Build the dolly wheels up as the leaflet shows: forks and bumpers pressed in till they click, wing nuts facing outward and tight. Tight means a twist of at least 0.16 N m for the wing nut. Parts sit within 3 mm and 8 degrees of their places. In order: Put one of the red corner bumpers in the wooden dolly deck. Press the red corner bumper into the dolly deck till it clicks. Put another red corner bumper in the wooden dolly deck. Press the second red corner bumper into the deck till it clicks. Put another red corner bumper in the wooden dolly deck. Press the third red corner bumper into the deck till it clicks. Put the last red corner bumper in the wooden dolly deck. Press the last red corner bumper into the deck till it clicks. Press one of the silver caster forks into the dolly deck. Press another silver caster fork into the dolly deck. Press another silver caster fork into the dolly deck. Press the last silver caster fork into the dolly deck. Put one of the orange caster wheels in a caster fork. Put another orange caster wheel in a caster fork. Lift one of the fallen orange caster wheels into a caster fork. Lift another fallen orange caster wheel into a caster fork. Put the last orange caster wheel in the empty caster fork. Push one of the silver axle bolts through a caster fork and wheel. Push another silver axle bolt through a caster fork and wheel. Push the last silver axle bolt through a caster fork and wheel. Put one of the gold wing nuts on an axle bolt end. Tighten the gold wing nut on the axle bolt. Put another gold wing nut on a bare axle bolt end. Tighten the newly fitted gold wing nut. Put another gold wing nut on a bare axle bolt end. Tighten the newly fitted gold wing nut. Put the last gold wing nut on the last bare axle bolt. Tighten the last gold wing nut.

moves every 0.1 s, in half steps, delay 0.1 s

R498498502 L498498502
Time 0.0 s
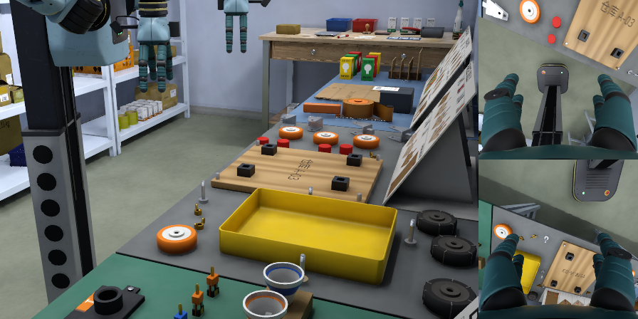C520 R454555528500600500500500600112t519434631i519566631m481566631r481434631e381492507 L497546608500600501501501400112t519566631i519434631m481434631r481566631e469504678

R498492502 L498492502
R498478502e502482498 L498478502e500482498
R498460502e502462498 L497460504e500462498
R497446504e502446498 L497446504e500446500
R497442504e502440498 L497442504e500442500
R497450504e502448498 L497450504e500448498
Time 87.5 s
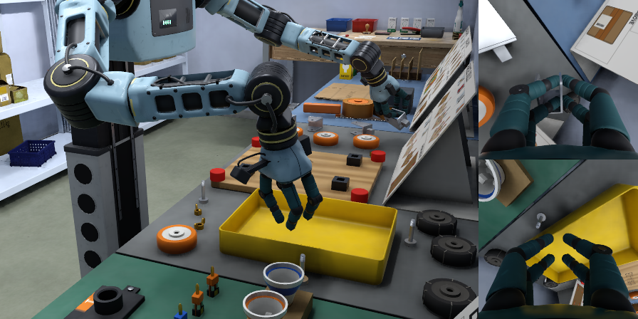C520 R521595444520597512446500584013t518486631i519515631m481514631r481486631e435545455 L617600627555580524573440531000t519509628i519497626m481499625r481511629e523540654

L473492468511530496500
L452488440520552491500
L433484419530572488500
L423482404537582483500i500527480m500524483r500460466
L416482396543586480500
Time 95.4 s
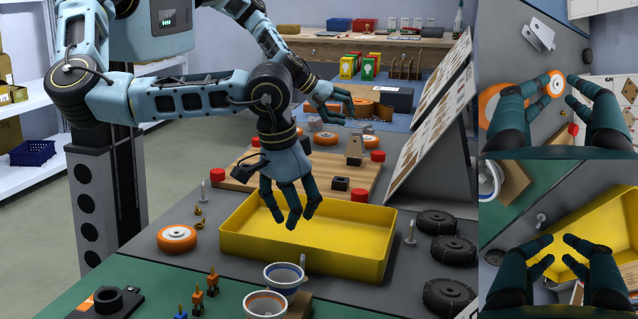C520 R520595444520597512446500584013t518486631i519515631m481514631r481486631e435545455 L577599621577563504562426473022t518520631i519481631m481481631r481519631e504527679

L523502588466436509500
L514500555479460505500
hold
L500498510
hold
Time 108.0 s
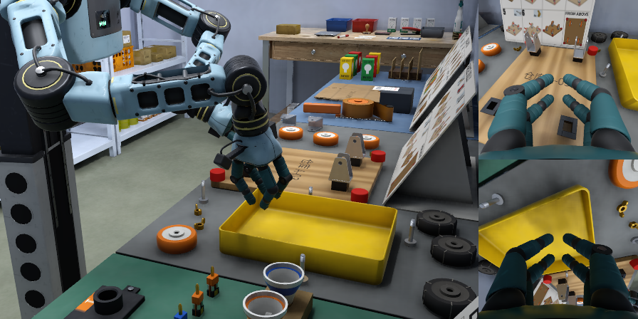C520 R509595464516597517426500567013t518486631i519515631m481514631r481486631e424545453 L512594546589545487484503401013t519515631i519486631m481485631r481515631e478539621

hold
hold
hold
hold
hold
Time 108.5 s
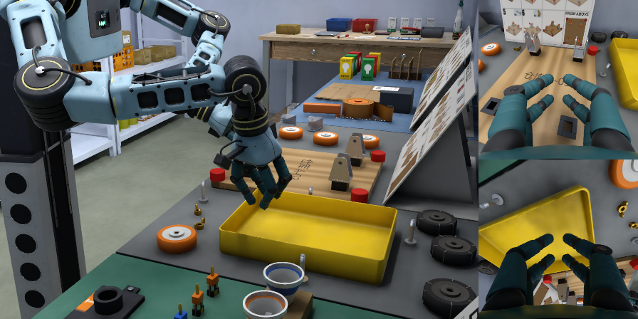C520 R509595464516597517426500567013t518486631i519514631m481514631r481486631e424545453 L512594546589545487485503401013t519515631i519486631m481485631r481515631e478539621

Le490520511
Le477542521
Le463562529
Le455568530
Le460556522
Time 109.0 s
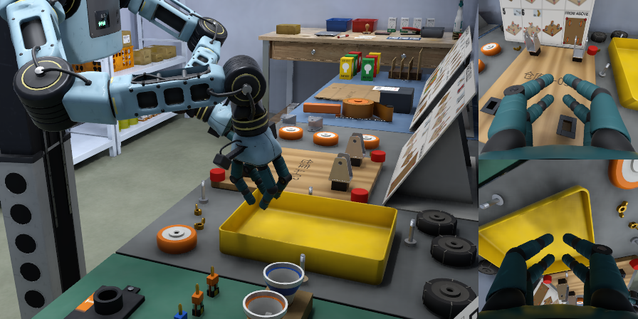C520 R509595464516597517426500567013t518486631i519514631m481514631r481486631e424545453 L512594545588545487485503401013t519515631i519486631m481485631r481515631e475544624

hold
L499500504
hold
hold
hold
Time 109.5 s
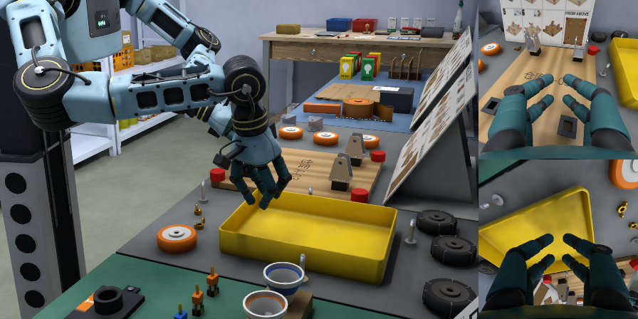C520 R509595464516597517426500567013t518486631i519514631m481514631r481486631e424545453 L512594546588545487485503401013t519515631i519486631m481485631r481515631e470551627

L518496515479490503500t500504500i500496500m500496500r500504500e504496513
L539494526458478508500i500495500e500496526
L565490540435466515500t500504500m500496500
L577490550420456518500
L582488563412452519500i500499500
L576488574408448519500
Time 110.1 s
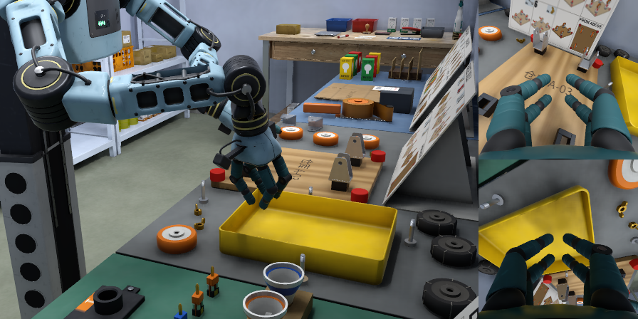C520 R509595464516597517426500567013t518486631i519514631m481514631r481486631e424545453 L520593550587547488500475403022t519519631i519481631m481481631r481519631e470550632

L566490585406446518500
L555492593406446518500
L546492600408444519500
L539494605408444519500
L532494608410442519500
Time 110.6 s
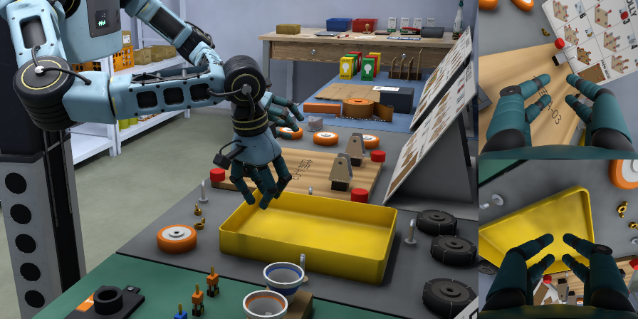C520 R509595464516597517426500567013t518486631i519514631m481514631r481486631e424545453 L533591566585552488536427441022t519519631i519481631m481481631r481519631e464552645

L528496609410442519500
L524496609412440519500
L520498608412440519500
L516498610412438519500
L514498609412438517500
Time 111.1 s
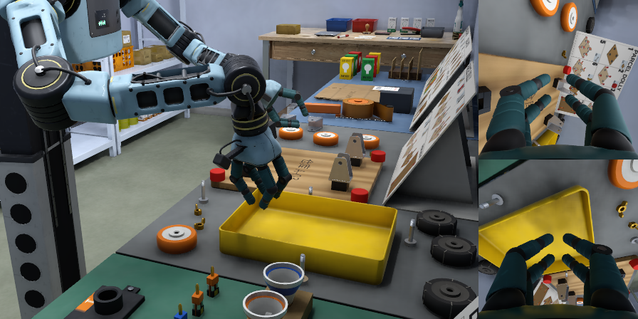C520 R509595464516597517426500567013t518486631i519515631m481514631r481486631e424545453 L539591586582556488557418509022t519519631i519481631m481481631r481519631e455553659

L514498611412436517500
L512498611414436517500
L510498611414434519500
L508498610416434520500
L506500610416434520500
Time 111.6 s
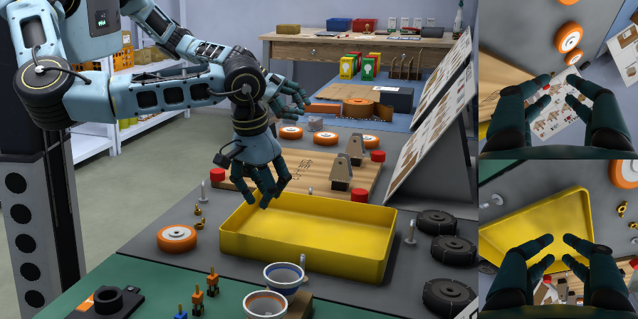C520 R509595464516597517426500567013t518486631i519514631m481514631r481486631e424545453 L541591607579560488548451573022t519519631i519481631m481481631r481519631e445551669

L503500612416432518500
L499502611418432518500
L497504611418430518500e456492526
L492506610418430518500e454494521
L488508609420430518500
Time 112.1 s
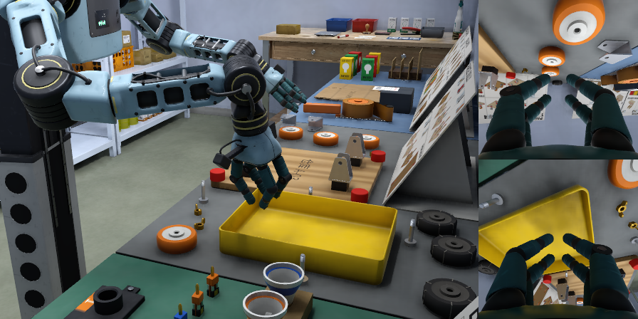C520 R509595464516597517426500567013t518486631i519515631m481514631r481486631e424545453 L542591628576564489510506599022t519519631i519481631m481481631r481519631e436548676

L480510606420428518500
L472512605422428519500
L459518599422426519500
L448522591422426519500
L439526586423426517500e428520493
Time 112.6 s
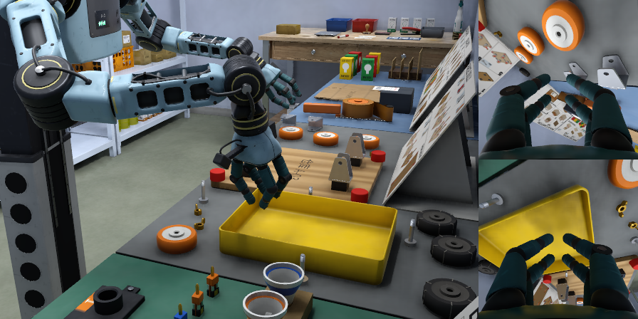C520 R509595464516597517426500567013t518486631i519514631m481514631r481486631e424545453 L539594649573567489462554575022t519519631i519481631m481481631r481519631e426546680

L434528579427426517500e425526485
L439526568437436515500
L450520551452450513500
L469512532471468508500
L483506516
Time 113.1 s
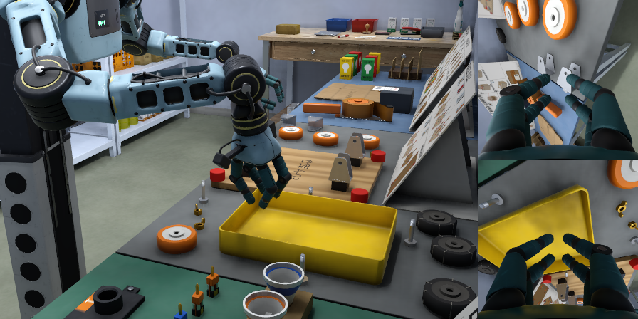C520 R509595464516597517426500567013t518486631i519515631m481514631r481486631e424545453 L527599664570570489432571520022t519519631i519481631m481481631r481519631e413549678

hold
hold
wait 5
L498500498
hold
hold
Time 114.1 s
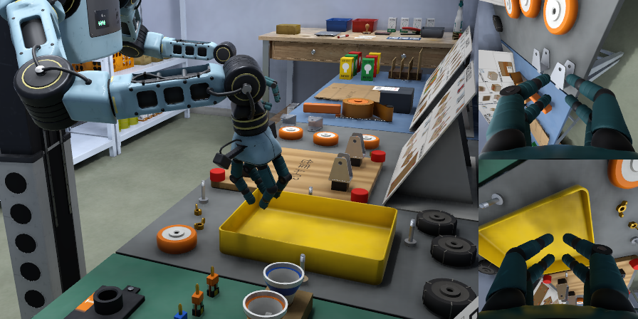C520 R509595464516597517426500567013t518486631i519515631m481514631r481486631e424545453 L526600665570571490430571510022t519519631i519481631m481481631r481519631e411550677

L498498498
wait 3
L510526500
L523550497
L531564497
L535560495
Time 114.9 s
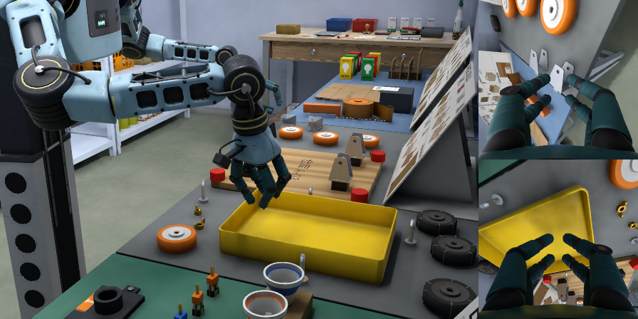C520 R509595464516597517426500567013t518486631i519515631m481514631r481486631e424545453 L528604665570571489430571510022t519519631i519481631m481481631r481519631e413552677

L535542495
L533524495
L525510496
L519504497
hold
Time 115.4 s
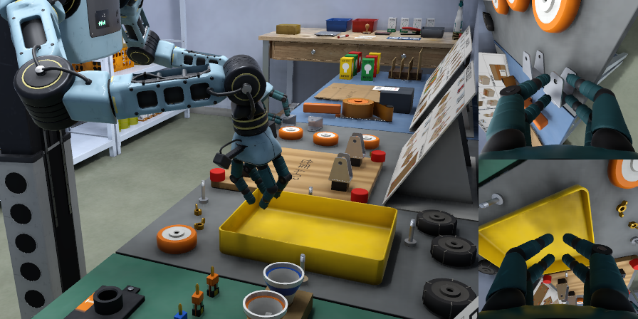C520 R509595464516597517426500567013t518486631i519514631m481514631r481486631e424545453 L534611664570571489430571510022t519519631i519481631m481481631r481519631e420556673

hold
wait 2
Lt500495500i500505500m500505500r500495500
hold
L498498500m500505500r500495500
Lt500495500i500505500m500505500r500495500
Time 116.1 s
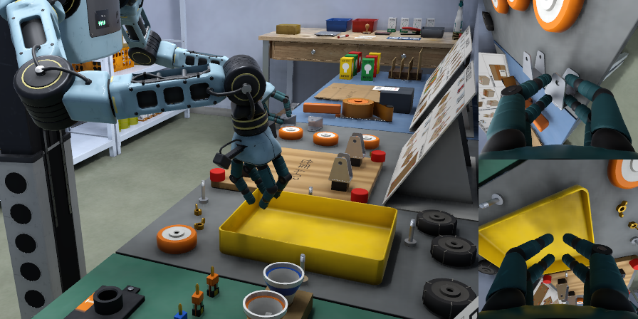C520 R509595464516597517426500567013t518486631i519514631m481514631r481486631e424545453 L535611664570571490430571510016t519516631i519484631m481484631r481516631e422556673

Lt500495500i500505500m500505500r500495500
Lm500505500r500495500
Lt500499500i500501500m500501500r500499500
Lt500489494i500518491m500518491r500483491
Lt500478487i500534478m500534478r500467479
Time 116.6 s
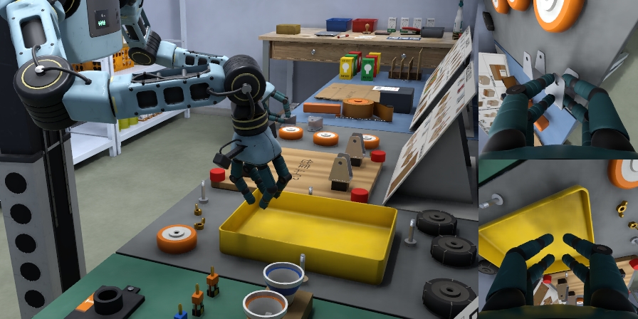C520 R509595464516597517426500567013t518486631i519514631m481514631r481486631e424545453 L535611664570571490430571510009t519512631i519487632m481487632r481512632e422556673

Lt500471481i500542467m500542466r500459467
Li500538470r500464471
L496498501t500476485m500541467r500466473
L496490501
L496476501
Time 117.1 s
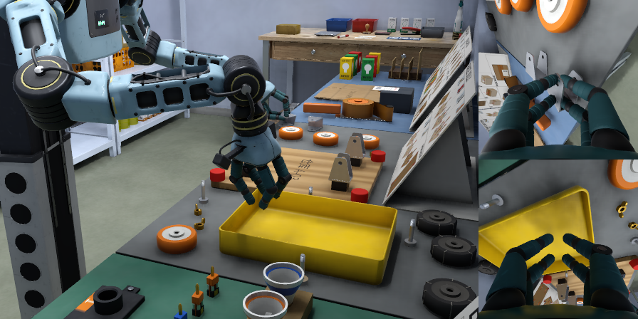C520 R509595464516597517426500567013t518486631i519514631m481514631r481486631e424545453 L536610664571570490431572511000t519507628i519493629m481490630r481505629e422556673

L496462501i500536472
L496448501
L498440500t500480488i500537470m500540467r500470477
L498450500
hold
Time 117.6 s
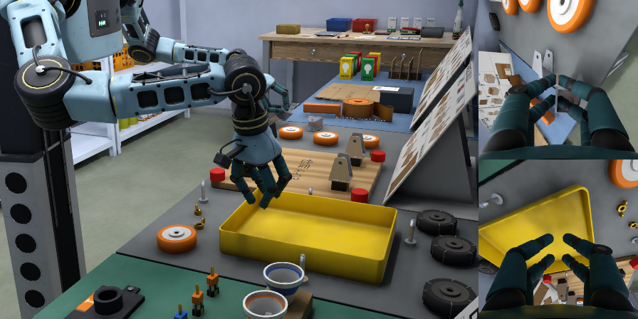C520 R509595464516597517426500567013t518486631i519515631m481514631r481486631e424545453 L535603664570571490430571510000t519505627i519492629m481491630r481503627e421554675

Li500537469m500540466
hold
hold
hold
Li500537468m500540465r500471478e509472524
Le518438543
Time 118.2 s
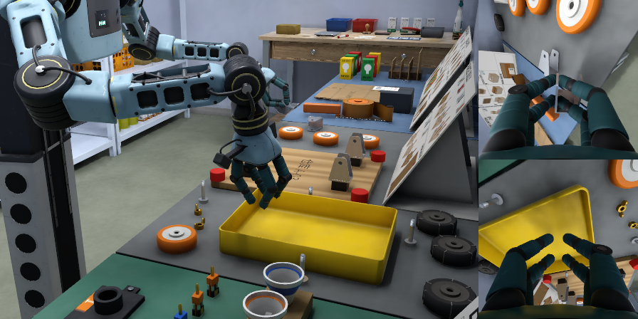C520 R509595464516597517426500567013t518486631i519515631m481514631r481486631e424545453 L535600664570571489430571510000t519505627i519492629m481491630r481503627e421552676

L498496500e530410557
L498496500e536398556
L498498500500500500500e542400547
L496498499e543408535
Lt500481489i500538468m500541464r500471479e541418524
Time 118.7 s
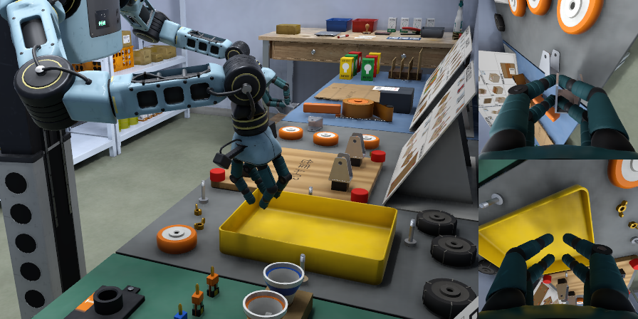C520 R509595464516597517426500567013t518486631i519515631m481514631r481486631e424546453 L536600664570571490430571510000t519505627i519492629m481491630r481503627e427535686

Le538432516
Le531444511
L493496495e525458506
L485492465e512482502
L475488425e504500499
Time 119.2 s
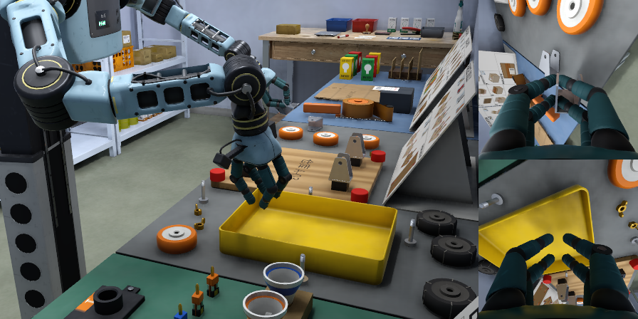C520 R509595464516597517426500567013t518486631i519515631m481514631r481486631e424546453 L536600664570571490430571510000t519505627i519493629m481491630r481503627e432525688

L463486385
L455482358t500481489i500538467m500541463r500472480
L451480341
L450480337496496497500
L450480337477486492500
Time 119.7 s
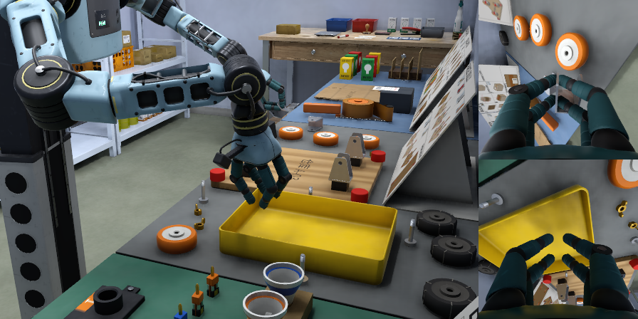C520 R509595464516597517426500567013t518486631i519514631m481514631r481486631e424545453 L528598640570571490430570510000t519505627i519493629m481491630r481503627e432531686

L450480337455472487500
L448480336436464484500
L447482338425460485500
L447482338419460486500t500482490m500541462r500472481e442630402
L447482338417462488500e431624382
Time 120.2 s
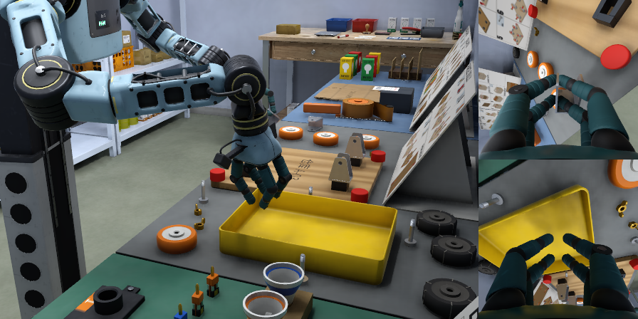C520 R509595464516597517426500567013t518486631i519514631m481514631r481486631e424545453 L519594608577561482437573473000t519505627i519493629m481491630r481503627e426554674

L449482339417466489500e423612367
L447484338417468489500e413596353
L447484338414472491500e408578345
L447484338414476493500e403556336
L446484336412480495500e400534331
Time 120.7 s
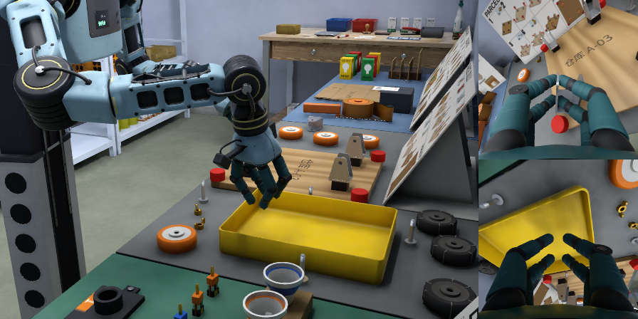C520 R509595464516597517426500567013t518486631i519515631m481514631r481486631e424545453 L511591580585544473451551429000t519505628i519493629m481491630r481504627e413571652

L449484343413484497500e402512332
L453488366425488499500i500538466m500541461r500472482e417496352
L463490395443494500500
L475494436465498501500
hold
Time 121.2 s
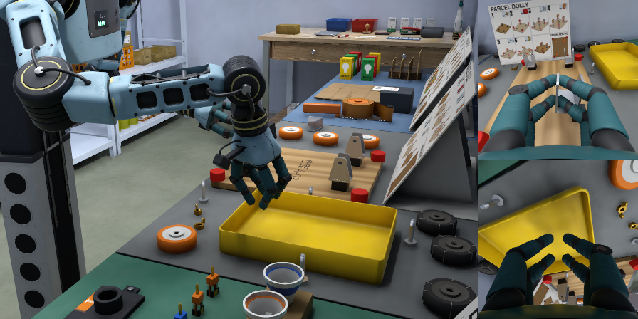C520 R509595464516597517426500567013t518486631i519514631m481514631r481486631e424546453 L503588551590526465462507408000t519505628i519493629m481492630r481504628e396574622

hold
hold
hold
hold
Lt500482490m500541460r500473482
